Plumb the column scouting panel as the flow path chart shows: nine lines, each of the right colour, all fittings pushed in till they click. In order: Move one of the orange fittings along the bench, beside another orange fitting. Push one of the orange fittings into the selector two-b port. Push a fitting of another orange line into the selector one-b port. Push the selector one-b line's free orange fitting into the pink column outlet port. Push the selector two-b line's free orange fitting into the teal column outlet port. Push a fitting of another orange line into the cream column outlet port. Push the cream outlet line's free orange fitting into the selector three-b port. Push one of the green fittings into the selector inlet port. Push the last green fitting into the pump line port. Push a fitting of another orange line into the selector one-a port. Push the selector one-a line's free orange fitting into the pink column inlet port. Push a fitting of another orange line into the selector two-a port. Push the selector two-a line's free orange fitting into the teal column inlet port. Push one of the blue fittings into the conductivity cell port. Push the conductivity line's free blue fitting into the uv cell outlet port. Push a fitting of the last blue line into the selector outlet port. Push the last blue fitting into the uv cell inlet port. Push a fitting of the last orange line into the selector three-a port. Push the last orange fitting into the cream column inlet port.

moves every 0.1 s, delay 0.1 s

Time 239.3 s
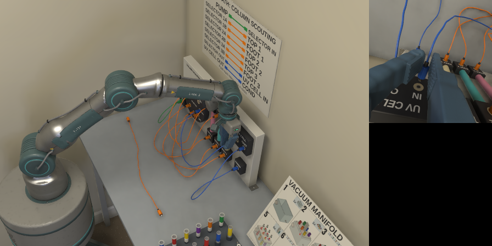C543 R546807546500600500453500588011e454726531

hold
R502498502
R504498503
R504498503
R502498502
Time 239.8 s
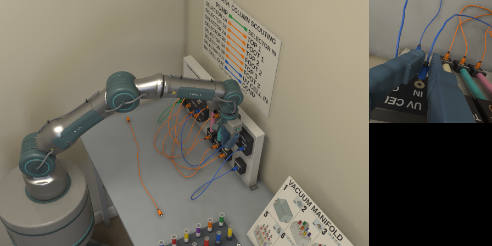C543 R548806547500600500453500588011e455728531

R501498502
R501499502
R502499502
R502498502
R503498502
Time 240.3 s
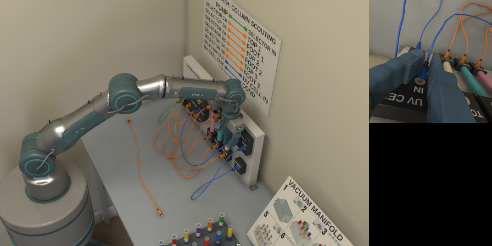C543 R549806548500600500453500588011e456730532

R503498502
R503498502
R504498503
R505498503
R506498504
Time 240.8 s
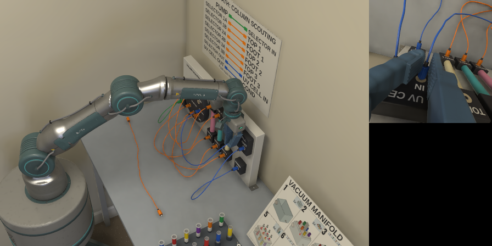C543 R551806548499600500453500588011e458732532

R506498504
R506498504
hold
hold
R503499502
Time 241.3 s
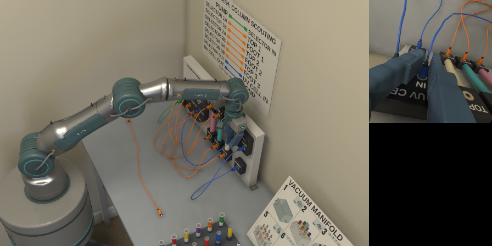C543 R551806549499600500453500588011e460735533

R500499501
hold
hold
R498498500500500500500
hold
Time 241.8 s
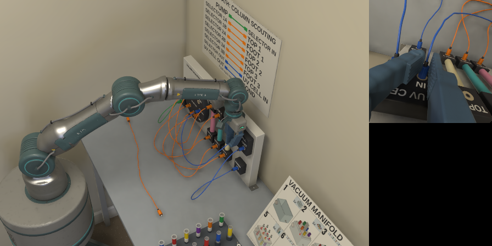C543 R551806549499600500454500589011e459733533

hold
hold
R498498500500500499510
R498498500500500499508
R498498500500500500500
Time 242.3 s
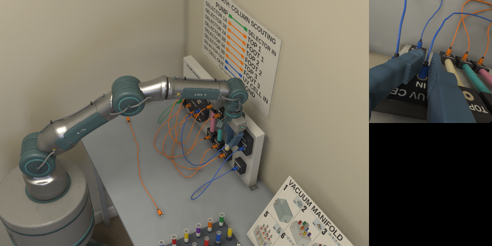C543 R551806549500600500454500589013e459733533

hold
hold
R495496499500500499500
R490492497
R482486493
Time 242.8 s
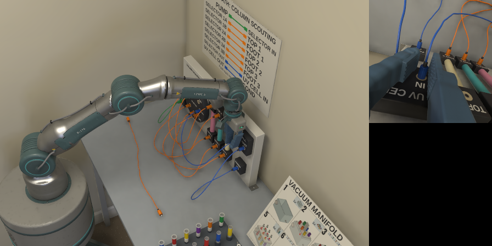C543 R550806548500600500453500589019e458732532

R476483489500501499511
R471485485501505499500
R468490483501510498500
R468497483501515498500
R468502483502518497500
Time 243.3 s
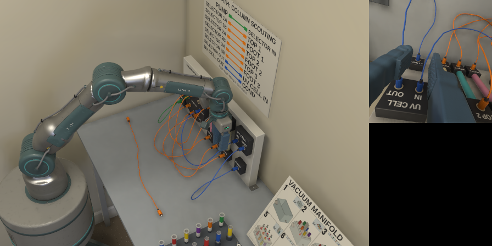C543 R535800540503600501466500594030e442713527

R469507484502519497500
R469509484502519497500
R470512485503519497500
R471515486503519497500
R472517487503519497500
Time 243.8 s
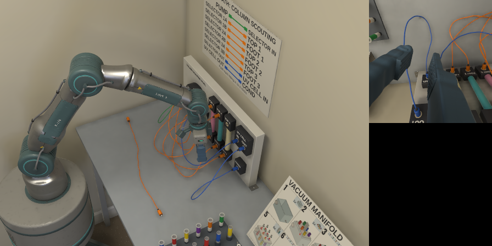C543 R520807532510599504501496600030e428702522

R473518488504519497500
R473519488504519498500
R474520487504519498500
R475521488504519498500
R475522488504519498500
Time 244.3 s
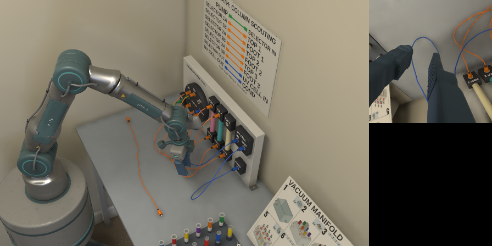C543 R506818526516598507536488593030e420698519

R476522487505518498500
R476522486505518497500
R477522486505519498500
R477523486505519498500
R478524486506518498500
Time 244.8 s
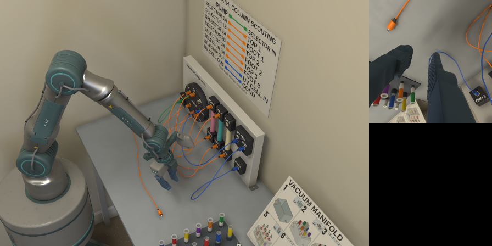C543 R494831518523597509565477573030e418696515

R479523486506518498500
R482519487505515499500
R487515491504511499500
R490513493503509499500
R490513493503509499500
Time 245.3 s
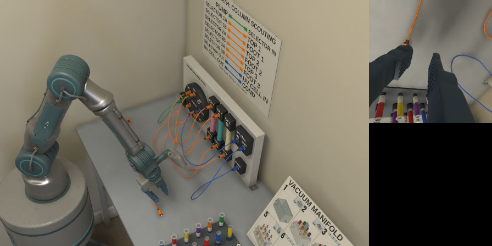C543 R487840513528595512579470553030e420698512

R490513494503509499500
R492513494503508499500
R493513495503507500500
R493512495503507500500
R494512497502505499500
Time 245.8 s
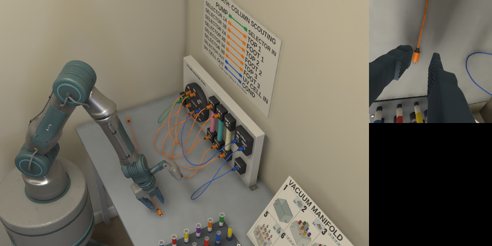C543 R483848509531594513586467539030e425700509

R497512498501503499500
R499508499
hold
hold
hold
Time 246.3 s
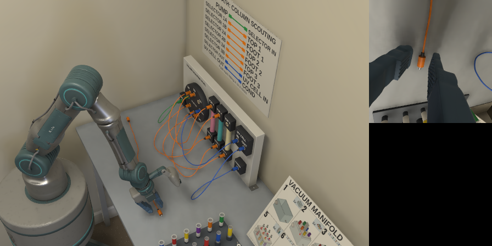C543 R483852509532594513587465535030e429703507

hold
R500505501500499500490
R501510502
R502512502500499500500
R502511502
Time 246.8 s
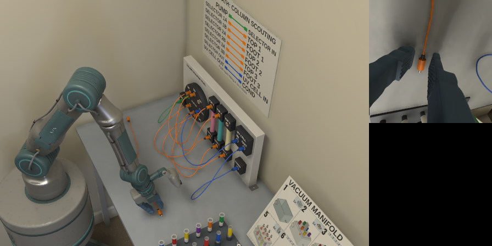C543 R483855509532594513587466536020e432705507

R501511502500499499500
R500509502500499499494
R499507501
R499504500
hold
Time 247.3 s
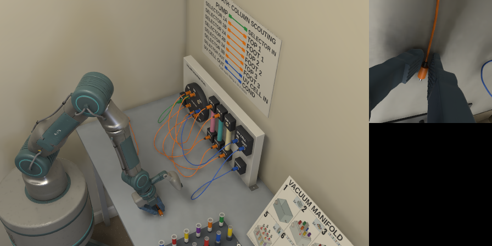C543 R484860510532594514586465537013e437709506

R500503500500500500495
hold
hold
hold
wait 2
R500496500499500501490
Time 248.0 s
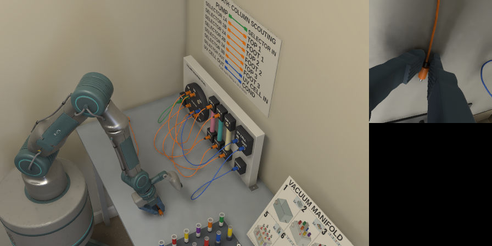C543 R484860510533594514586465537011e437709506

R501489501
R502483502499499500500
R503482503499497499500
R504483503499497500500
R504483503499496501500
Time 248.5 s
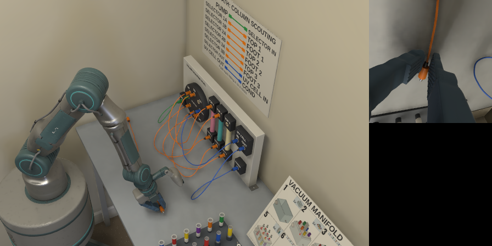C543 R486854511532594513585466540011e432705508

R505483504498494500500
R505484505497492500500
R506485506497491501500
R507484506496491501500
R509480509495488501500
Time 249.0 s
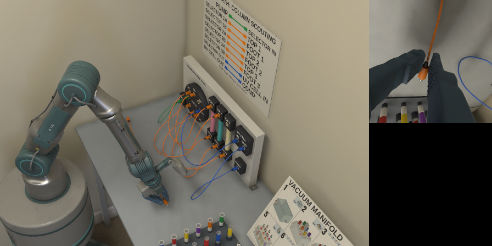C543 R489846513528595513580469552011e426701511

R513476512494484501500
R514475514494482502500
R516475515494482502500
R516476517494481501500
R516478519494481501500
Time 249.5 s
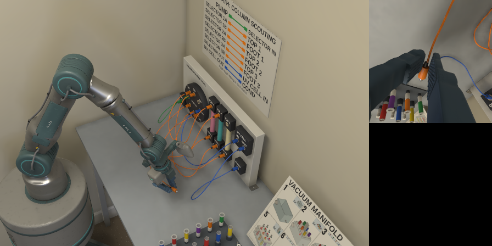C543 R497834520522597509561479577011e422699516

R516478520495481502500
R517478521495481502500
R517479521496481502500
R517480522496482502500
R517481522496482502500
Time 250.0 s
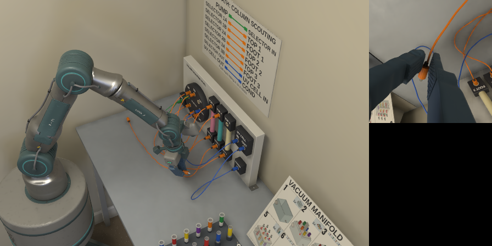C543 R507823531515599506530489595011e424700522

R517481522496481502500
R517481522497481503500
R517481523497481503500
R518482523497481503500
R518483523497481503500
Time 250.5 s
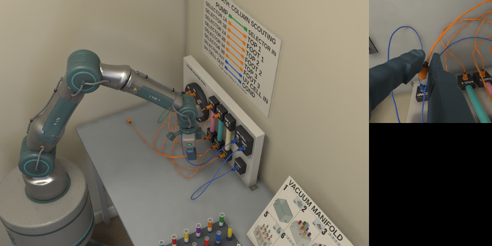C543 R516814541509600504500496600011e429703526

R518483523497481503500
R518483523498481503500
R519484523498481503500
R520485523499483502500
R520487522499488502500
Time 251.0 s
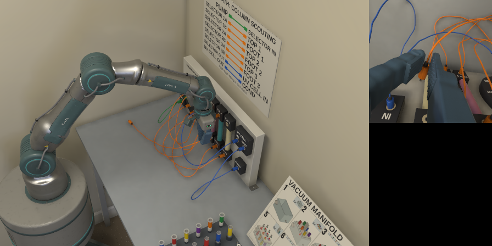C543 R528805555502600500461500592011e440712534

R520489520500493501500
R517493515
R512496510
R505498505
hold
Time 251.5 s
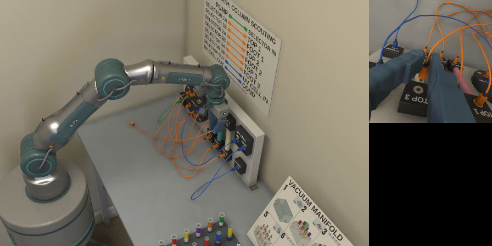C543 R537802563500600500453500588011e447720538

hold
hold
hold
hold
hold
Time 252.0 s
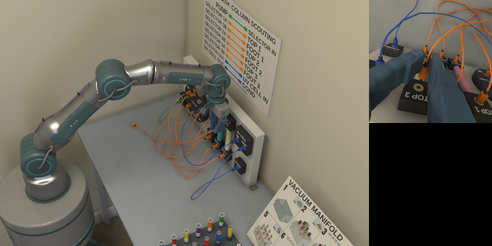C543 R537802563500600501453500588011e447720538

hold
hold
R499498500499500500500
R500498501
R502498503
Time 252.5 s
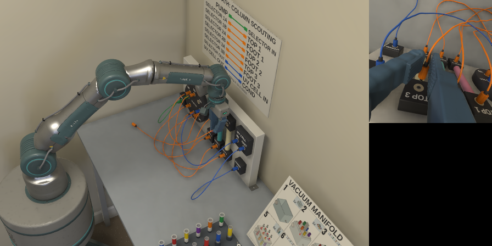C543 R537802563500600500453500588011e447720538

R504498504
R504498503
R503498502
R501498501
R501498502
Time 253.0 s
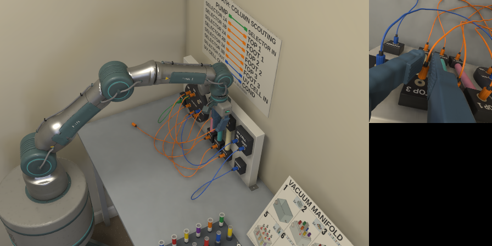C543 R539801564500600500453500588011e449723539

R501499502
R502499502
R502499502
R503499502
R503499502
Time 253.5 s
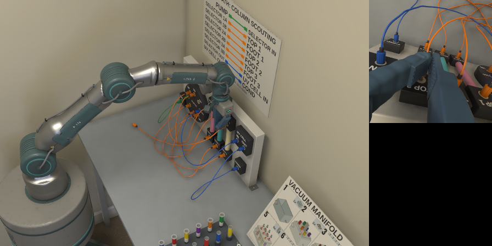C543 R541801565500600500453500588000e451725540

hold
R499498501
hold
hold
hold
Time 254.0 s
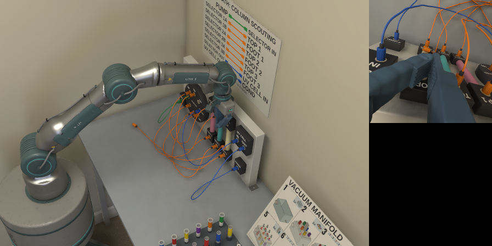C543 R542801566500600500453500588000e451726540

hold
hold
R498498500500500500519
hold
hold
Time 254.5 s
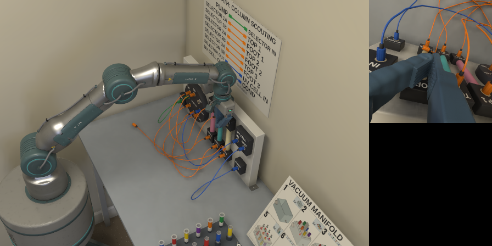C543 R542801566500600500453500588000e452726540

hold
hold
hold
hold
hold
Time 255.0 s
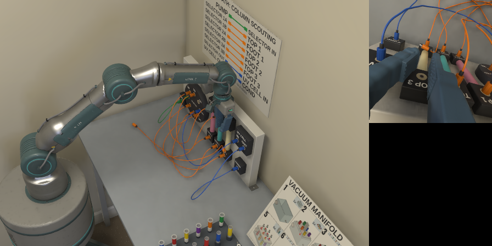C543 R542801566500600500453500588019e452726540

hold
hold
hold
hold
hold
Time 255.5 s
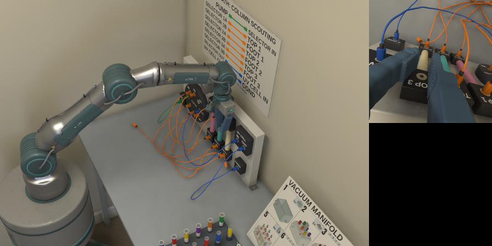C543 R542801566500600500453500588019e452726540

hold
hold
hold
hold
R491499497500498500511
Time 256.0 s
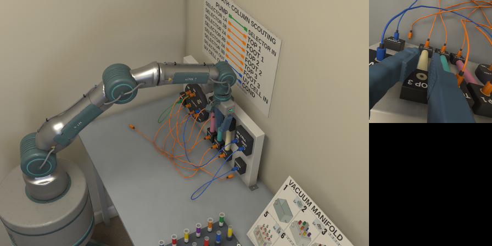C543 R542801566500600500453500588019e452726540

R483499495499495500500
R472499495499490501500
R464501497498486502500
R459504502498483503500
R456507507498481504500
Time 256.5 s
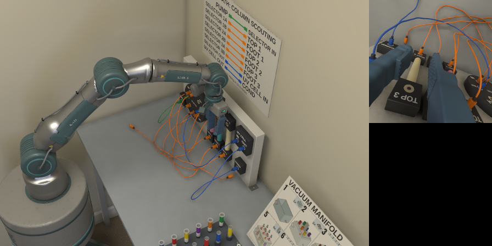C543 R532802564499600498442501581030e444717539

R457510513498481504500
R459513516499482504500
R462515520499482504500
R464517522499482505500
R466518524499482505500
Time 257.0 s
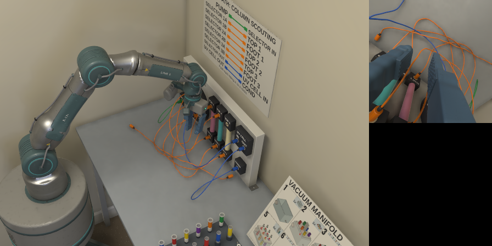C543 R509810572493600493416498554030e432709543

R467519524499482505500
R468519525500481504500
R469519526500481505500
R470519527500482505500
R470520527500482505500
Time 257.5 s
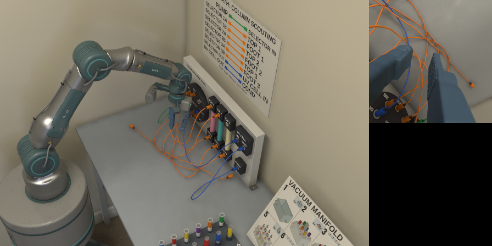C543 R494819584488599489404491525030e430709550

R470520527501482505500
R470519527501482506500
R470519527501482506500
R470519527501482506500
R470518526502483506500
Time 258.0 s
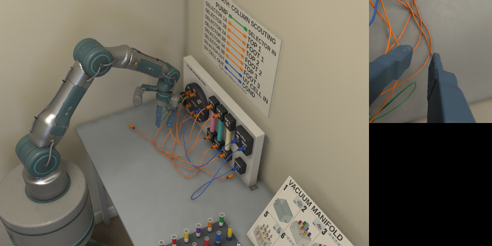C543 R477832601483597484403481488030e428715563

R469518526502483506500
R468517526502482506500
R467516526502482506500
R467516524502483506500
R467516522502483507500
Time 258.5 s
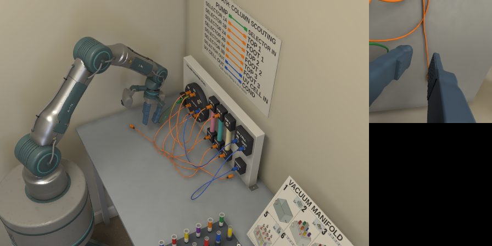C543 R460842615478595480415471456030e424721575

R470517518503484507500
R476516513503487505500
R484514507502492503500
R491511502
R496506499500499501500
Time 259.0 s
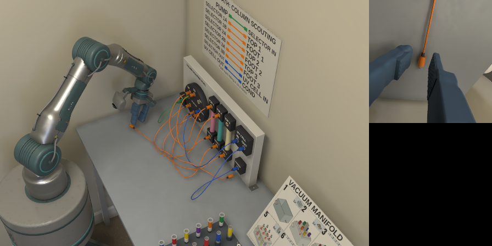C543 R448851623475594478430466437030e422726582

hold
hold
hold
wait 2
R502499498
hold
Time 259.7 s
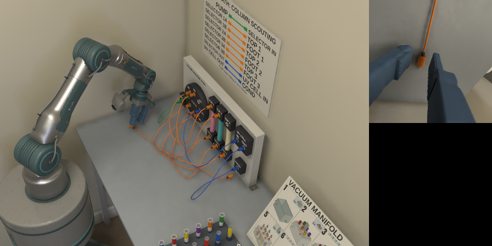C543 R447852623474594477430466437030e422726582

R501499498
hold
hold
R498504498500501500490
R497509497
R497512496500501500500
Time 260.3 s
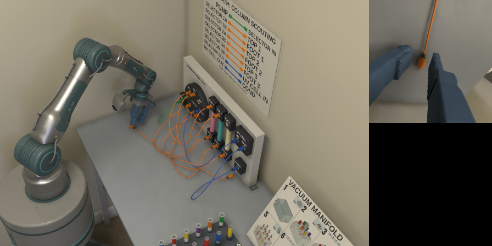C543 R447853623474594477430465438030e423727583

R498512497
R498511497501501500500
R498509498501501500493
R499506498
R499505498
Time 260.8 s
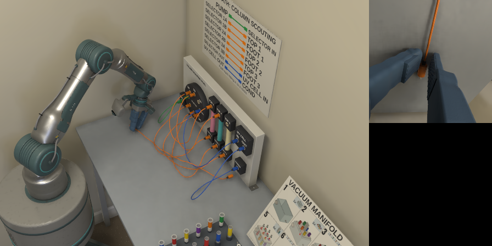C543 R446859622474594478429466439013e424730584

hold
hold
R499501499500500500495
hold
hold
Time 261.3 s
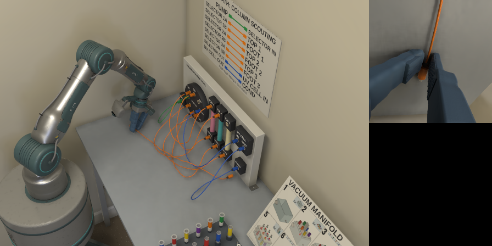C543 R446860622474594478429466439012e424730584

hold
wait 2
R500494498500499500490
R502485497501500500500
R506473494502500499500
R511463489504500497500
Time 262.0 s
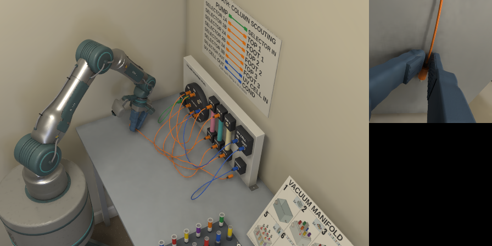C543 R447858621474594478429466438011e424728583

R517457486507501494500
R521454483509502492500
R523453481509501492500
R524453481507501491500
R525454481505501492500
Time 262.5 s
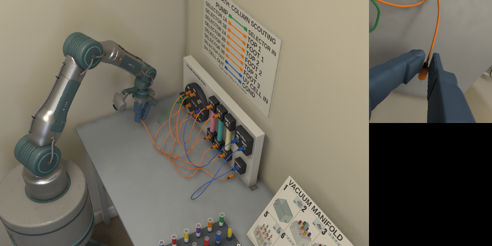C543 R456836614484598491425482436011e418711566

R525455481504502493500
R525456480503502493500
R525456480503502493500
R525456481503501493500
R525456481502501494500
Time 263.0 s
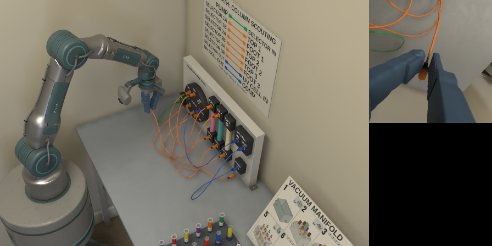C543 R469812604498600500422498438011e410699550

R525456482502502494500
R524457482503503494500
R523457482503502494500
R523457483503502494500
R523457484503502494500
